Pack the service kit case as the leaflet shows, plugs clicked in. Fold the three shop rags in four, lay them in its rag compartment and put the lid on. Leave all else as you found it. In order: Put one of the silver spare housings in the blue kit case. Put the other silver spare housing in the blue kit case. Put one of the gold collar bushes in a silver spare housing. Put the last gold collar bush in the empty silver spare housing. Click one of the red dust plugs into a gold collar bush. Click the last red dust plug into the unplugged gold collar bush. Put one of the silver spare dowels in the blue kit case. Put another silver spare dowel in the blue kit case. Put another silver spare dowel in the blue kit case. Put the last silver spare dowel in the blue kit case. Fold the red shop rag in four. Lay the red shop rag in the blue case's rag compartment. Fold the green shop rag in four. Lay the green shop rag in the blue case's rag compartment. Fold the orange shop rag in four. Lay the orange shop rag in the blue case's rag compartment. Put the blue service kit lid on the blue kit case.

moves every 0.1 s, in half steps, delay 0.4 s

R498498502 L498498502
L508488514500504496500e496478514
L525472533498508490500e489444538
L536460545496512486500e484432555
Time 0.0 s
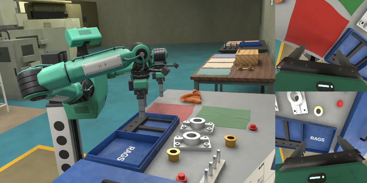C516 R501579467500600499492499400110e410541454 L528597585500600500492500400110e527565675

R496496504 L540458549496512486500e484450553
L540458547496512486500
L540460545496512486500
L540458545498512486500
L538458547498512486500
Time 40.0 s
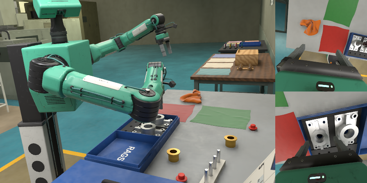C516 R519607540501600500456500410086e501566449 L546549631524596489459500409110e465531691

R509500410500500500492
R507500410500500500497
R507500410e456484434
R509500408
R509498408
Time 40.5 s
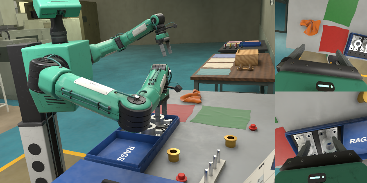C516 R522607516500600500456500410078e492565429 L546549631524596489459500409110e465531691

R507500410500500500497
R507500410
R507500410
R509502412
R507506420
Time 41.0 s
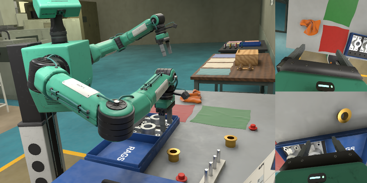C516 R525607492500600500457500410075e479561410 L546549631524596489459500409110e465531691

R504520450
R501530478498500500503e492502494
R498522496
R498504500500500498495
hold
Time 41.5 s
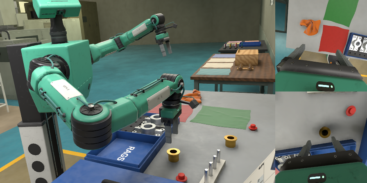C516 R527608468500600500457500410072e465559398 L546549630524596489459500409110e465531691

hold
hold
hold
hold
R498500500
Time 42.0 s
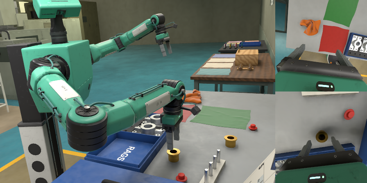C516 R528613465500600500457500410070e464559397 L546549631524597489459500409110e465531691

hold
R498500500
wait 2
R498498500
hold
R498504500
R496516498
R496522498
R496524496
R496524498
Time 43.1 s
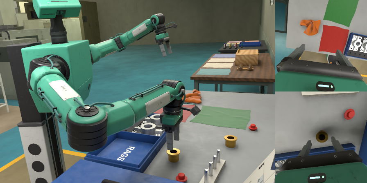C516 R528613465500600500457500410070e464560397 L546549630524597489459500409110e465531691

R496524498
R498518498
hold
hold
R498498500500500500463
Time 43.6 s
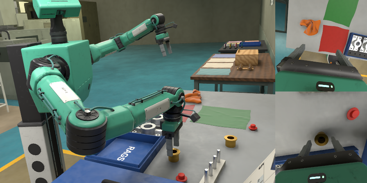C516 R527620465500600500457500410070e463562397 L546549630524597489459500409110e465531691

hold
hold
hold
hold
hold
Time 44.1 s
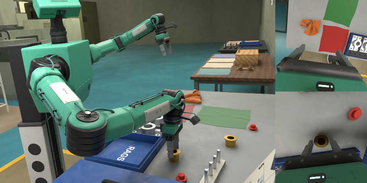C516 R527621465500600500457500410049e463563397 L546549630524597489459500409110e465531691

R498470500
R498442500
R498428500
R496430502
R494438510
R489454522
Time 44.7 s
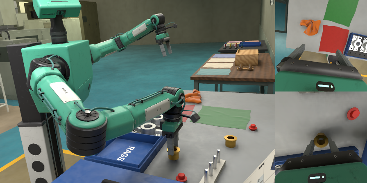C516 R527617465500600500457500410048e463562397 L546549630524597489459500409110e465531691

R481472543e525490515
R474488561e531496521
R470494569
R468496571
R468498571
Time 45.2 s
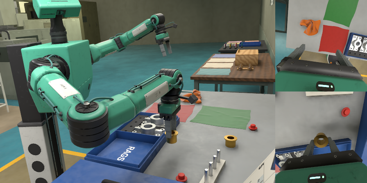C516 R526602468500600500457500410048e465557397 L546549630524597489459500409110e465531691

R468498571
R468498571
R468498569
R468498569
R468496571500500500500
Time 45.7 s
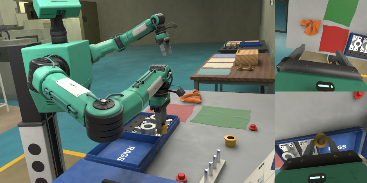C516 R518602488500600500457500410048e474558404 L546549631524597489459500409110e465531691

R468496571
R470498567
R478504549
R485512531e515506525
R490518512
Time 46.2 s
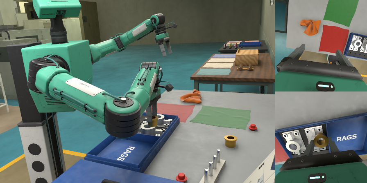C516 R509602507500600500456500410048e485562417 L546549631524597489459500409110e465531691

R496520502
R498512498
hold
hold
hold
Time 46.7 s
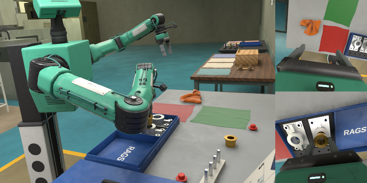C516 R505605518500600500457500410048e491564427 L546549631524597489459500409110e465531691

hold
R498496496
hold
hold
R498496498
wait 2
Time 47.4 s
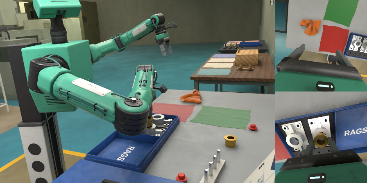C516 R505606517500600500457500410048e491565426 L546549631524596489459500409110e465531691

R496504498
R496510498
R498512498
R498512498
R498514498
R500514498
R500514498
R498516498
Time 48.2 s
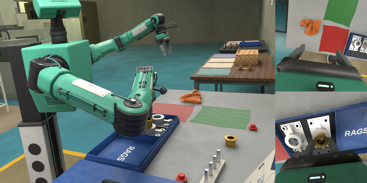C516 R505608517500600500457500410048e490566426 L546549631524596489459500409110e465531691

R498516498
R498514498
hold
R500500498
hold
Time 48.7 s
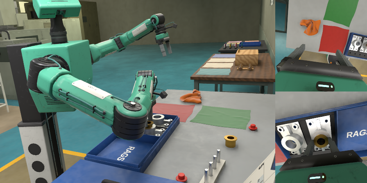C516 R505613517500600500457500410048e489569426 L546549631524596489459500409110e465531691

hold
R500500498498502500509
R500500498498502500515
R498498498500500500513
R498498498
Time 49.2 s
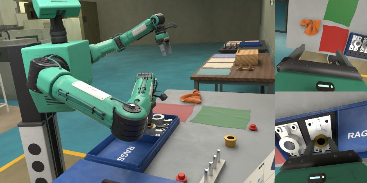C516 R505615517500600500457501410048e489570426 L545549631524596489459500409110e465531691

R496488498
R496480498500500500505
R498478498
R500480498
R498486498
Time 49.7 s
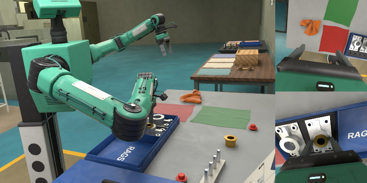C516 R505615517500600500456500410061e489570426 L546549631524597489459500409110e465531691

hold
hold
hold
hold
hold
